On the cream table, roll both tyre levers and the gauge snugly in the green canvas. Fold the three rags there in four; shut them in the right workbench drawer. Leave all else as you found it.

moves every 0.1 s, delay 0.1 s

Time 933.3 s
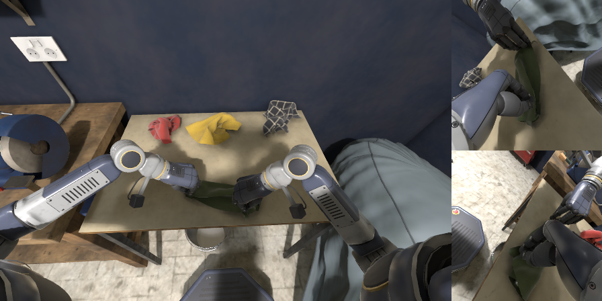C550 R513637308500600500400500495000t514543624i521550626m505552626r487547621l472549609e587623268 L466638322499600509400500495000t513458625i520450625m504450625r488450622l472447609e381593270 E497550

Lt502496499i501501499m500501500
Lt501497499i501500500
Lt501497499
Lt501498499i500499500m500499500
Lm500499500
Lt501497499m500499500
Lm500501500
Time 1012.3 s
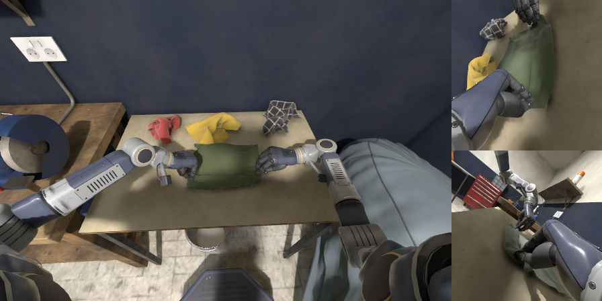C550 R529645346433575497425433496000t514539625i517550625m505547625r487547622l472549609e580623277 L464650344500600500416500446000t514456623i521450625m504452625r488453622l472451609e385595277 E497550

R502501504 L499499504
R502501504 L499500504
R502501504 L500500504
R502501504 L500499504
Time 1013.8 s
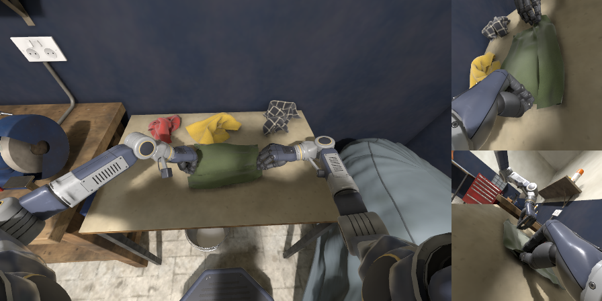C550 R531646350434575497425434496000t514539625i517550625m505547625r487547622l472549609e581620282 L463650349500600500416500446000t514456623i521450625m504452625r488453622l472451609e387595280 E497550

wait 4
R501500499 L500498500
R501501499t503517493i503490496m500499498r500503500l500503500 L500495500t503488495i499506497m500501499r499497500l500497500
R501501499t502503498i503503500m499509500r500507499l499509501 L500494500t502502499i500494501m500491501r500494499l499492501
R502500499t501492500i502513501m499516500r500516500l500515500 L500494500t501513501i500488501m500487501r499481502l499486501
R506498499t500490500i500511499m500516500 L501492502t500515501i500488500m500490500r500486500l500486500e500493506
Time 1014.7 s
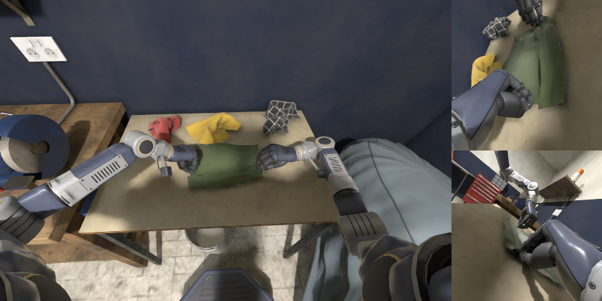C550 R532647350434575497425434496000t515539624i521554626m504555625r487554621l472557610e581620282 L463648349500600500416500446000t515459623i521445626m504444625r487445622l471443610e387594280 E497550

R510496500t500489500i500513499l501506499 L501490504i500490500m500491500r500490500l501490499
R511495500t500495500i500506500m500504500r500504500l501505500 L501489504i500496499
R511494500 L501489504
R511494501l500503500 L501489504
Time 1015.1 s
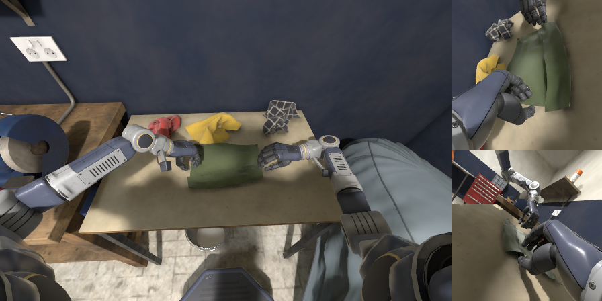C550 R536645351434575497425434496021t515529624i521565625m504565625r487564622l473566609e582618282 L463643351500600500416500446020t515470624i521436625m504436625r487436622l472433609e387591282 E497550

R511495501i500499500 L500489504
R507497500 L500493502
hold
hold
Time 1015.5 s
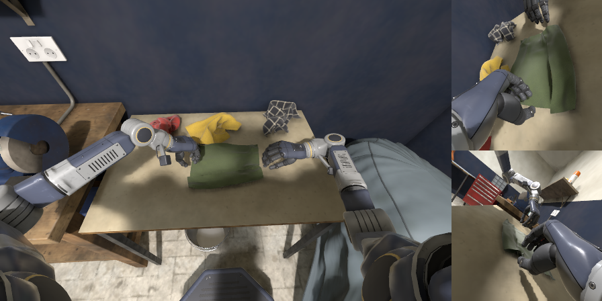C550 R539644351434575497425434496021t515529624i521564625m504565625r487565622l472567609e583617283 L464640353500600500416500446020t515471624i521436625m504436625r487436622l472433609e387590284 E497550

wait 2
R494497508500500493500t500496500i500504500m500504500r500505500l500504500 L502500508500505501500t500504500i500495500m500496500r500495500l500495500
R488495517501500487500t500491500i500509500m500508500r500509500l500509500e503486515 L504500517500510501500t500509500i500491500m500491500r500491500l500491500
R486495521501500484500t500492500m500508500 L506499521500512500500
R487495521501500484500 L505499521501511500500
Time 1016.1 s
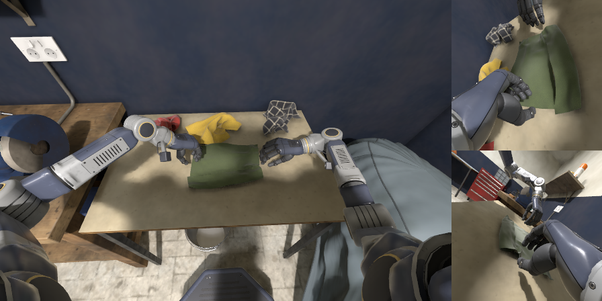C550 R536643357446584497416446496035t515522624i521572625m504572625r487572622l472574609e584613289 L465640359500600499410499456034t515478624i521429625m504428625r487428622l472426609e392589290 E497550

R487494521502500484500 L505499520501511500500
R487494520502500484500 L505499519500511500500
R487495520501500484500 L506498520500511500500
R487495520501501484500 L505499520501512500500
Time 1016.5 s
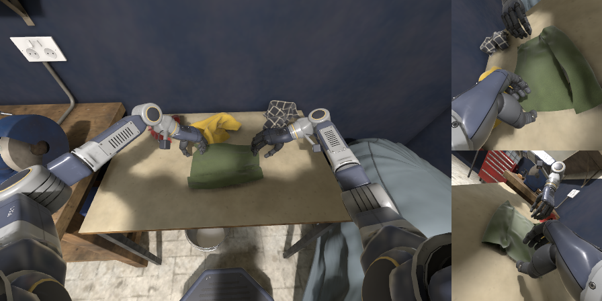C550 R531642367468595497405468495038t515520624i521573625m504573625r487573622l472576609e582605298 L468640368500600500404500472038t515480624i521427625m504427625r487427622l472424609e401588298 E497550

R486495520502501484500 L505499520501512500500e527491522
R486495520502500484500 L505499520500511500500
R486496520502500484500 L505498520500511500500
R487496519502500486500 L505499517501510500500
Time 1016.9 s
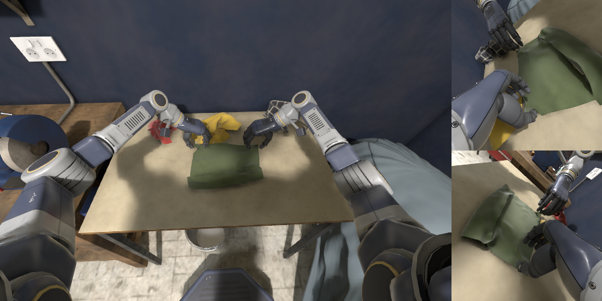C550 R527640375489599499401489495038t515520624i521573625m504573625r487573622l472576609e575595308 L470640376500600500401500487038t515480624i521427625m504427625r487427622l472424609e414584307 E497550

R493496511501500491500 L503499510501506500500
R498497502 L501499502
hold
hold
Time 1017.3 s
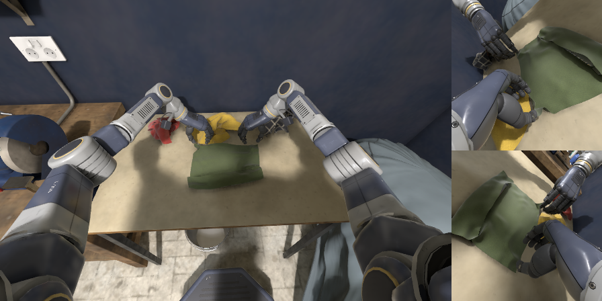C550 R525640380500600500400500495038t515520624i521573625m504573625r487573622l472576609e571591311 L471640380500600500400500495038t515480624i521427625m504427625r487427622l472424609e420583310 E497550

hold
hold
R499506500 L502506498
R499512501 L505512497
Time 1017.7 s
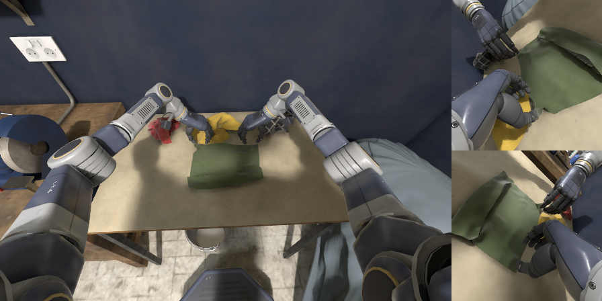C550 R525642380500600500400500495038t515520624i521573625m504573625r487573622l472576609e571591311 L472642380500600500400500495038t515480624i521427625m504427625r487427622l472424609e420583310 E497550

R499515501 L506515496
R499514501 L505514496
R500510500 L504510497
R500506499 L502506498
